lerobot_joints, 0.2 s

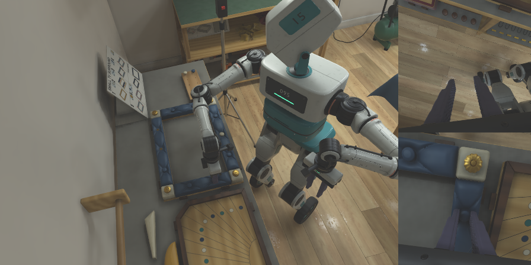R joints 79 16 -80 75 -102 94 -92, 522 -61 52, -1 0 -100, 50 87 0, 22. L joints 91 74 -71 128 102 -105 51, 332 309 177, 0 0 -100, -8 -100 0, 38. Torso joints 342. Base. Camera 964 506 1242, -37 -53 -76, -74 67 -10
{"right_j1.pos": 79.2, "right_j2.pos": 15.6, "right_j3.pos": -79.9, "right_j4.pos": 75.3, "right_j5.pos": -101.6, "right_j6.pos": 94.2, "right_j7.pos": -91.9, "right_grip.pos": 17, "left_j1.pos": 90.6, "left_j2.pos": 74.3, "left_j3.pos": -71.5, "left_j4.pos": 127.9, "left_j5.pos": 102.2, "left_j6.pos": -105.1, "left_j7.pos": 50.8, "left_grip.pos": 30, "t1.pos": 342.4, "forward.pos": 0.0, "left.pos": 0.0, "turn_left.pos": 0.0}

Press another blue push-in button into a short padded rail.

{"right_j1.pos": 79.3, "right_j2.pos": 15.6, "right_j3.pos": -79.8, "right_j4.pos": 75.2, "right_j5.pos": -101.6, "right_j6.pos": 94.3, "right_j7.pos": -91.9, "right_grip.pos": 30, "left_j1.pos": 90.6, "left_j2.pos": 74.3, "left_j3.pos": -71.5, "left_j4.pos": 128.0, "left_j5.pos": 102.1, "left_j6.pos": -105.0, "left_j7.pos": 50.7, "left_grip.pos": 30, "t1.pos": 342.5, "forward.pos": 0.0, "left.pos": -0.1, "turn_left.pos": 0.0}
